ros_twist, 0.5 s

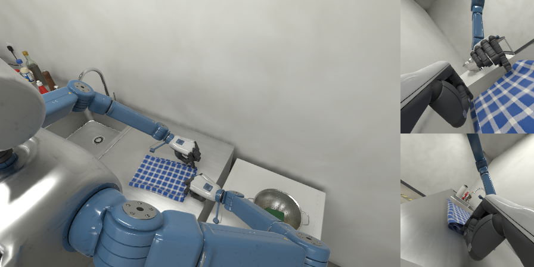R 510 -138 84, 6 61 -79, 6 79 61, 0, tips 30 62 114, 24 68 177, 9 62 106, -14 57 94, -31 55 85. L 663 -98 101, -1 -50 -87, 0 87 -50, 0, tips 30 -62 114, 25 -65 176, 9 -62 105, -15 -58 94, -31 -55 85. Camera -10 -437 1149, 63 29 -72, 45 -89 3

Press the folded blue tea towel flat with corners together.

right_twist: {linear: {x: 0.001, y: 0.001, z: -0.008}, angular: {x: 0.00, y: 0.00, z: 0.00}}
right_gripper: {position: 0.000}
right_thumb: {thumb_x: 0.000, thumb_y: 0.000, thumb_z: 0.000}
right_index: {index_x: 0.000, index_y: 0.000, index_z: 0.000}
right_middle: {middle_x: 0.000, middle_y: 0.000, middle_z: 0.000}
right_ring: {ring_x: 0.000, ring_y: 0.000, ring_z: 0.000}
right_little: {little_x: 0.000, little_y: 0.000, little_z: 0.000}
left_twist: {linear: {x: -0.041, y: -0.007, z: -0.014}, angular: {x: 0.00, y: 0.00, z: 0.00}}
left_gripper: {position: 0.000}
left_thumb: {thumb_x: 0.000, thumb_y: 0.000, thumb_z: 0.000}
left_index: {index_x: 0.000, index_y: 0.000, index_z: 0.000}
left_middle: {middle_x: 0.000, middle_y: 0.000, middle_z: 0.000}
left_ring: {ring_x: 0.000, ring_y: 0.000, ring_z: 0.000}
left_little: {little_x: 0.000, little_y: 0.000, little_z: 0.000}
